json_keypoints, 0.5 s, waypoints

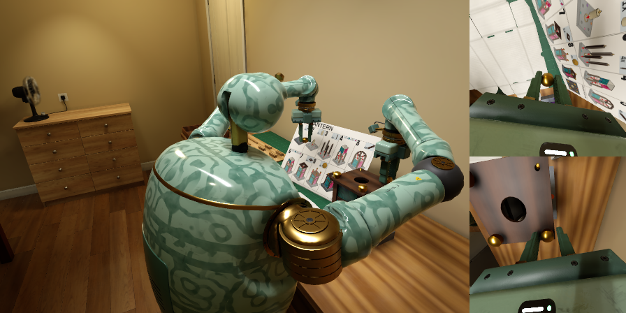R 583 -67 224, -2 1 -100, 100 2 -2, 34. L 600 316 242, -2 -1 -100, 82 -57 -1, 24. Base. Camera -216 -538 660, 45 81 -39, 86 -51 -6
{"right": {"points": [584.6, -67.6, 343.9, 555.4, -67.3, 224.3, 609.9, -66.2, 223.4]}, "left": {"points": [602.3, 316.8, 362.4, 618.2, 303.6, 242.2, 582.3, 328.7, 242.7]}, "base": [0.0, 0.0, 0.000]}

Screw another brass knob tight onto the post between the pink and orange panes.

{"right": {"points": [584.7, -66.4, 343.9, 573.2, -92.3, 224.1, 592.1, -41.2, 223.6]}, "left": {"points": [602.2, 316.8, 362.4, 608.3, 310.4, 242.4, 591.9, 321.8, 242.6]}, "base": [0.2, -0.2, 0.000]}
